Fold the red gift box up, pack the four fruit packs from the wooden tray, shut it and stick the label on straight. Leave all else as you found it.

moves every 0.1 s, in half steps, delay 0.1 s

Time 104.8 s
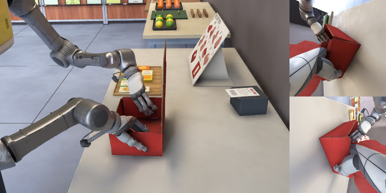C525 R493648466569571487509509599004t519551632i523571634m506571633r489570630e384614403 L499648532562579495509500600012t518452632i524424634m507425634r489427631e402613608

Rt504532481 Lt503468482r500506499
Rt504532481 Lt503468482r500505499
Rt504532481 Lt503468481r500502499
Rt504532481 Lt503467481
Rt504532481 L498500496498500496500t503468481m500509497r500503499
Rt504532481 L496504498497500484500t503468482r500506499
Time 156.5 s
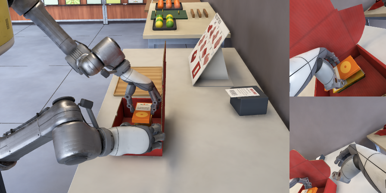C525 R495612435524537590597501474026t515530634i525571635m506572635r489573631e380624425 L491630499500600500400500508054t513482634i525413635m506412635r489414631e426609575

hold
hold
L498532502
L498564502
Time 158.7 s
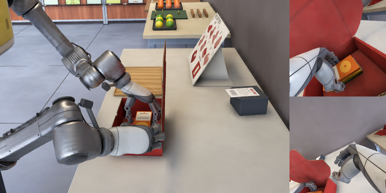C525 R495612435524537590597501474026t515530634i525571635m506572635r489573631e380624425 L491642499500600500400500508067t512491634i525407635m506407635r489407631e422612576

L499440510496500500500t500496500m500501500
L499422520494500500500t500499500m500501500r500501500
L500424540486500501500t501496500i500504500m500504500r500504500
L499438560478498501500t500497500i500502500m500501500r500506500
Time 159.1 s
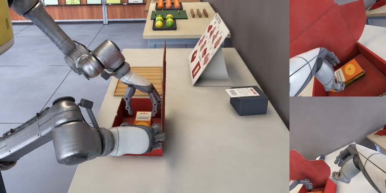C525 R495612435524537590597501474026t515530634i525571635m506572635r489573631e380624425 L491629501501600497400501508063t512488634i525409635m506409635r489408631e425609579

L500458584470496504500t500492500i500504500m500502500r500506500
L499470596466496504500t500499500i500502500m500502500r500501500e451508589
L501476602464494502500t500497500i500505500m500506500r500503500e441506593
L503478600462494502500t501495500i500508500m500509500r500506500
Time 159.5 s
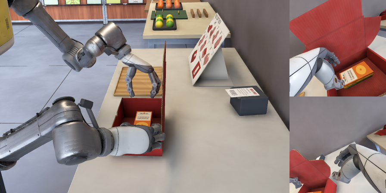C525 R495612435524537590597501474026t515530634i525571635m506572635r489573631e380624425 L491621518499597476400500506055t513484634i525413635m506412635r489413631e415611596

L505482594462494502500t501491500i500510500m500510500r500509500
L507484588462494500500t502490500i500511500m500511500r500510500
L510484580464494500500t501492500i500505500m500505500r500505500
L516486573464496500500t500498500i500505500m500505500r500505500
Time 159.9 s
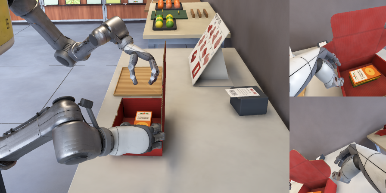C525 R495611435524537590597501474026t515530634i525571635m506572635r489573631e380624425 L493616537500585448400501501032t515473634i525426635m506425635r489424631e402611610

L520490567462494500500t500498500r500503500
L521494563462494498500m500502500
L523494557462494498500t500493499i499504499m500502499
L525494555462494498500t500499500i500501500m500501500
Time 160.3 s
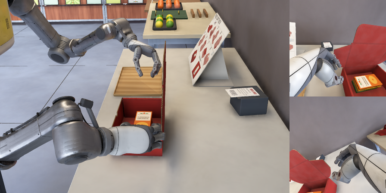C525 R495612435524537590597501474026t515530634i525571635m506572635r489573631e380624425 L497614548502571429400501498028t515472634i525428635m506428635r489427631e394610617

L527494553462492498500t500497500i500502500m500502500
L525496551464492498500t500502500i500498500m500500501
L525496551464494500500t500501500
L522494547466494500500m500499500
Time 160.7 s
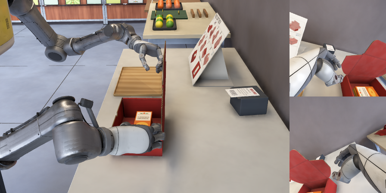C525 R495612435524537590597501474026t515530634i525571635m506572635r489573631e380624425 L503612558506550413400501494024t515469634i525429635m506429636r489427631e391609621

L516496531476496499500
hold
hold
hold
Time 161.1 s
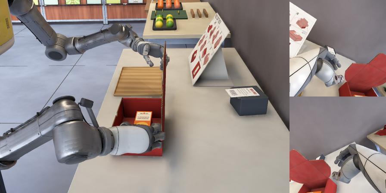C525 R495611435524537590597501474026t515530634i525571635m506572635r489573631e380624425 L506611563508537407400500492026t515470634i525428635m506428635r489427631e390609621

hold
hold
L498498498
L498498496
hold
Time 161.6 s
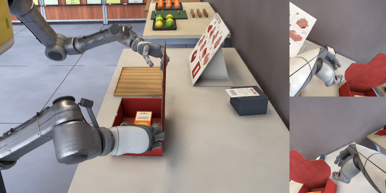C525 R495612435524537590597501474026t515530634i525571635m506572635r489573631e380624425 L506612563508537408400500492026t515470634i525428635m506428635r489427631e390609621

hold
hold
R519502517506500498500t500501500r500499500e508498492 L515500479494498498500i500499500m500501500r500501500
R540504536512502495500t500506499i500498500m500499500r500498500e518496497 L532504458488496499500t500495499i500502500m500502499r500502500
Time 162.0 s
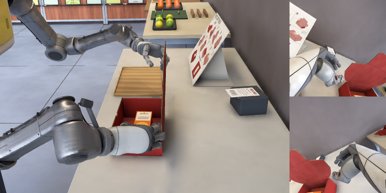C525 R497612438524535591597500474025t515530634i525571635m506572635r489572631e381623424 L508612560509535407400500491026t515470634i525428635m506429635r489428631e391610620

R546506544514504495500t500501500i500499500m500498500e518496503 L537506446488496499500t500500501i500500501m500502500r500501500
R540504542510506497500t500506499i500497500r500497500e514498507 L531504446490496499500t500498500i500503500m500502500r500503500
R526500543506508498500t500498501i500500501r500499500e507504518 L517500451492494498500t500496499m500502500r500502500
R514498543504510498500t500501501i500497500m500497500r500497500e499506520 L506498456494492498500t500499500m500501500r500501500
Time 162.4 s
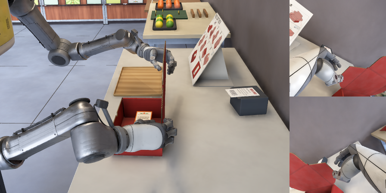C525 R505613445527529592596500471019t516534633i525569635m506570635r489570631e383623426 L514612551511529405401500488021t516467634i525430635m506431635r489430631e397614610

R504498544504510498500t500503499m500498499e491506515 L498498458498490500500i501500500r500502500
R500498538502508500500t501514496i499492498m500495499e488504509 L494498460500492500500t500493498i500504499m500502499
R499498524500506500500t500501500i500499500m500498500e494502504 L495498472500494500500t500500501i500500501m500501500r500501500
Rt500503499i500498499m500499500 Lt499500500i499500500r500501500
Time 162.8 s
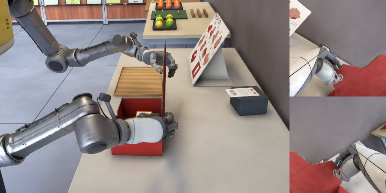C525 R506612453533528590594500466008t517541632i524564634m506566634r489567631e381624428 L514612543516528405401500483014t516463633i525433635m506432635r489432631e395618602

Rt500509497i500495498m500498499 Lt500492498i499505499m500503500
Rt501513496i499492498m500497499r500495500 Lt500500501i500502500m500501500r500501500
Rt498492502i500504501m500501501r500499500 Lt500498501i501503501m500504501r500504500
Ri501507502m500499501r500496500 Lt500500502i501502501m500504501r500505500
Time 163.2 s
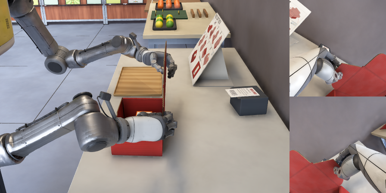C525 R506612453533528590594500466003t518544631i524562634m506564634r489565631e381624428 L514612543517527405402500483013t516463634i525434635m506434635r489434631e395618602

Rm500498502r500495500 Lt501496500i500505500m500505500r500505500
Rt499496501m500496501r500495500 Lt501495500i500506500m500506500r500505500
Rm500495500r500495500 Lt501494500i500506500m500506500r500505500
Rm500494499r500495500 Lt501497500i500506500m500506500r500505500
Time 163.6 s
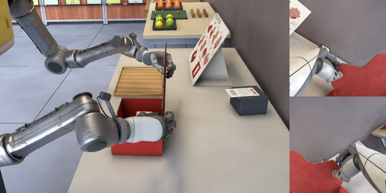C525 R506612453533528590594500466014t516534634i525568635m506560635r489560632e381624428 L514612543517527405402500483001t517459635i525442636m506441636r489440632e395618602

Rm500494499r500495500 Lt501493497i499504498m500502498r500502499
Rt500502500i500499500m500499500r500500499 Lt502482493i498508496m500503497r500504498
Rt501513497i499493498m500499499 Lt503472487i497512494m500506496r500505498
Rt502523492i498487496m500496497r500500499 Lt503472487i498513494m500507496r500504498
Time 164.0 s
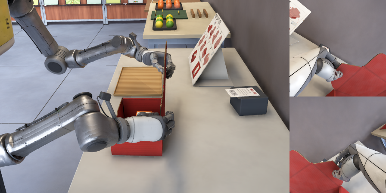C525 R506613453533528590594500466009t516537634i525566635m506557635r489558631e381624428 L514612543517528405401500483000t517457634i524443635m506442635r489441631e395618602

Rt503527489i498485495m500493496r500497499 Lt503473488i498514494m500508496
Rt501520492m499492496 Lt503474488r500504498
Rt501519492m499490496r500495498 Lt503473488r500503499
Rt501519492 Lt503473488
Rt501520491i499492497m500489495 Lt503473488
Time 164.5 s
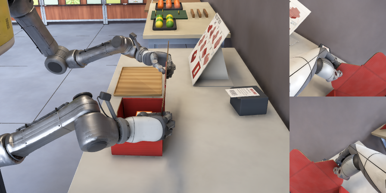C525 R506613453533528590594500466000t518543632i524558633m506557635r489558631e381624428 L514612543517528405401500483000t517457634i527443635m507442635r488441631e395618602

Rt501521491 Lt503473488
Rt501521491 Lt503473488
Rt501521491 Lt503473488
Rt501521491 Lt503473488e507488524
Rt501521491m498489495 Lt503473488e513466563
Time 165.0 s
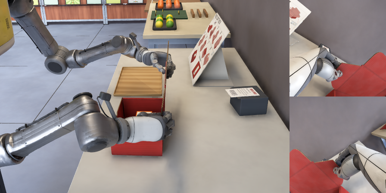C525 R506613453533528590594500466000t517543632i524557633m508557635r489558631e381624428 L514612543517528405402500483000t517456634i527443635m507442635r488441631e395617603

Rt501521491 L498498500t503473488e521448589
Rt501521491 Lt503474488i495514493r500504498e525440589
Rt501521491 Lt503474488e528440579
Rt501521491 Lt503474488e527444563
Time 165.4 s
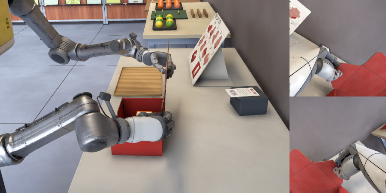C525 R506613453533528590594500466000t517543632i524557633m507556635r489558631e381624428 L514612543517528405402500483000t517456634i525443635m507443635r488442631e399606620

Rt501521491 Lt503474488r501503499e527450551
Rt501521491 L498498502t503474488e524456539
Rt501521491 Lt503474488e522462529
Rt501521491 Lt503474488r500503499e519468521
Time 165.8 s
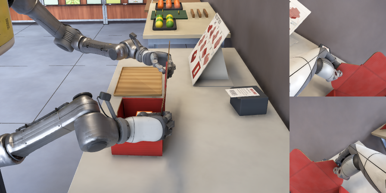C525 R506613453533528590594500466000t517543632i524557633m507556635r489557631e381624428 L514612543517528405402500483000t517456634i524443635m507442635r489442631e404598629

Rt501521491 Lt503474488e517476515
Rt501521491m499489494 Lt503474488e515480511
Rt501521491 Lt502474488
Rt500521491 Lt502474488e512488505
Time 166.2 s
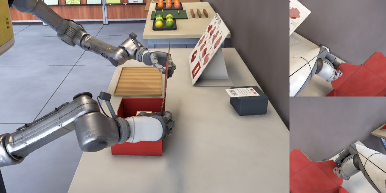C525 R506613453533528590594500466000t517543632i524557633m507556635r489557631e381624428 L514612543517528405402500483000t517456634i524443635m507442635r489442631e406594631

Rt500521491 Lt502474488
Rt500521491 Lt502474488
Rt500521491 Lt502474488
R498498498t500521491e501494482 Lt502474488
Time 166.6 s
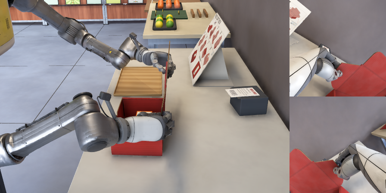C525 R506613453533528590594500466000t517543632i524557633m507556635r489557631e381624428 L514612543517528405402500483000t517456634i524443635m507442635r489442631e407593632

Rt500521492e495484438 L496498500t502474488i498514494
R498498498t500521492e491472402 Lt502474488
Rt500521491e494462390 Lt502474488
Rt500521491e500454394 Lt502474488
